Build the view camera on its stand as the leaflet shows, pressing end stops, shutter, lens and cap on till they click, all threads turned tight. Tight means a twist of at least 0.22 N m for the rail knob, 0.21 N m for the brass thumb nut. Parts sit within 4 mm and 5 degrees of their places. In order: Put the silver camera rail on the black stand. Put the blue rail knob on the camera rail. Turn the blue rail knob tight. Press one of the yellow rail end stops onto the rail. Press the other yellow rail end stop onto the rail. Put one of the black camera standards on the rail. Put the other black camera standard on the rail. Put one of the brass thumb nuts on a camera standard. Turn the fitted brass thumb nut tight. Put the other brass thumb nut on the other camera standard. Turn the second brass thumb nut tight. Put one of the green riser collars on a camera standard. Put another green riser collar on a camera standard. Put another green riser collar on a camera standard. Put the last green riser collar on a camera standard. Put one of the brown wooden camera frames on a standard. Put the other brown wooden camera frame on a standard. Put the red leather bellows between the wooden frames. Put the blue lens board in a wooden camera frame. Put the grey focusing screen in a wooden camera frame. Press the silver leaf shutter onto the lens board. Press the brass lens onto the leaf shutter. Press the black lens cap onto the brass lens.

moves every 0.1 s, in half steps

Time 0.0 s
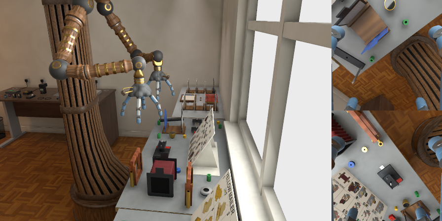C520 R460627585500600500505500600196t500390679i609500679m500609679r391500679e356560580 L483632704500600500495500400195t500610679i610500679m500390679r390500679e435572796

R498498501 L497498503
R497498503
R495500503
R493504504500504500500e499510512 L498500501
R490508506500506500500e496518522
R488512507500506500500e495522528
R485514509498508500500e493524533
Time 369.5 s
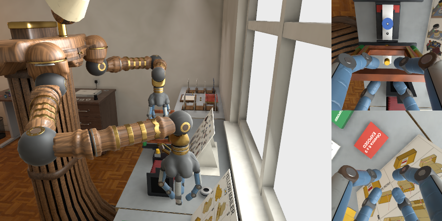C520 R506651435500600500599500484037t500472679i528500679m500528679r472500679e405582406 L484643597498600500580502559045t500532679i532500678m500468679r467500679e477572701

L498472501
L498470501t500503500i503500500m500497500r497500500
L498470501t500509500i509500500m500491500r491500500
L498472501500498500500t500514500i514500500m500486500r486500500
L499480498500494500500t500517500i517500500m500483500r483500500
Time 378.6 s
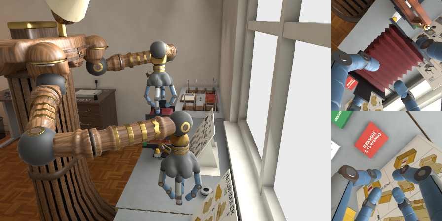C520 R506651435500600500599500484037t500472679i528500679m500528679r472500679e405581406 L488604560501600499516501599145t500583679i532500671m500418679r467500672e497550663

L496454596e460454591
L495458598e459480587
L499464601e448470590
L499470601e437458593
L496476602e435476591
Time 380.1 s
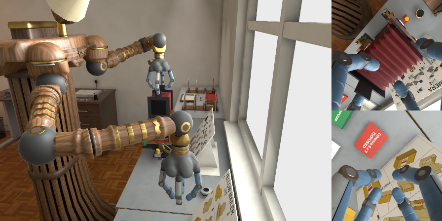C520 R506651435500600500599500484037t500472679i528500679m500528679r472500679e405581406 L488599618500600500516500599145t500583679i532500671m500418679r467500672e458543718

hold
hold
hold
L499498504497500497500
L497496503493500496500
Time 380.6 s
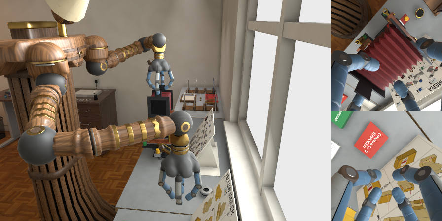C520 R506650435500600500599500484037t500472679i528500679m500528679r472500679e405581406 L488599618501600499516501599145t500583679i532500671m500418679r467500672e457543718

L495496503491500496500
L495496503491500494500
hold
hold
hold
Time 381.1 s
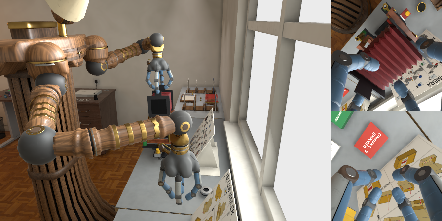C520 R506650435500600500599500484037t500472679i528500679m500528679r472500679e405581406 L487598619504600493516506599145t500583679i532500671m500418679r467500672e454547721

hold
hold
L496498501
hold
hold
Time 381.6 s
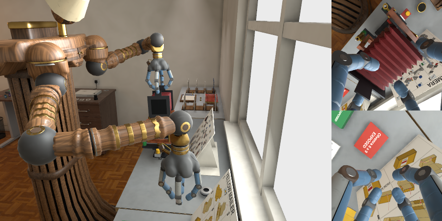C520 R506650435500600500599500484037t500472679i528500679m500528679r472500679e405581406 L487599618504600494516506599145t500583679i532500671m500418679r467500672e454547721

hold
L498500500
hold
L498502501
L497506503
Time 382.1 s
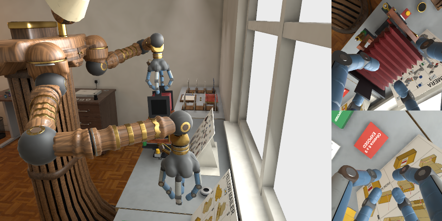C520 R506650435500600500599500484037t500472679i528500679m500528679r472500679e405581406 L487599618504600494516506599145t500583679i532500671m500418679r467500672e455547721

L496508501
L498508501
L498508501
L498508501
L498508501
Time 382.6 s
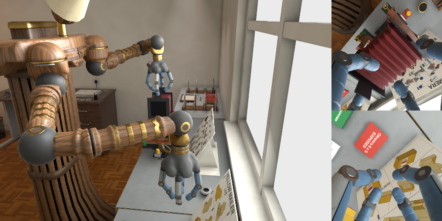C520 R506650435500600500599500484037t500472679i528500679m500528679r472500679e405581406 L487602618504600493516506599145t500583679i532500671m499418679r467500672e455549722

L496508501
L496512501
L498516501
L498496500
hold
